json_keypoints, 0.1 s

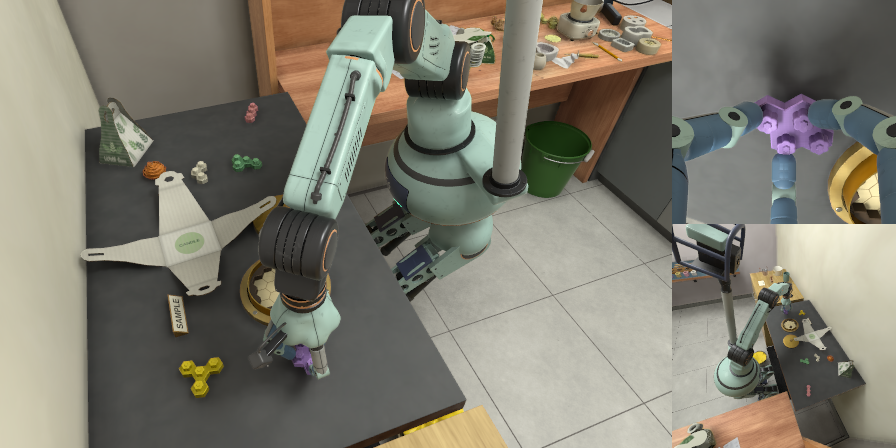R 377 482 49, 0 0 -100, 13 -99 0, 37, tips 0 -25 146, 23 13 146, -24 14 146. Base. Camera 445 844 706, -20 -67 -71, -96 29 0
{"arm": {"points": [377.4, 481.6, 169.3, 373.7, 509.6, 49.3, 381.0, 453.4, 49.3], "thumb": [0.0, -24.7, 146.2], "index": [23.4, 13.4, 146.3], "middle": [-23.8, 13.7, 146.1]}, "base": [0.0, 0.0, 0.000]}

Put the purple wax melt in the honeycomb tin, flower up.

{"arm": {"points": [380.5, 452.6, 194.2, 375.9, 473.1, 74.2, 384.9, 432.0, 74.2], "thumb": [0.0, -15.2, 142.9], "index": [11.4, 6.2, 141.7], "middle": [-11.6, 6.4, 141.7]}, "base": [-0.1, 0.0, 0.000]}
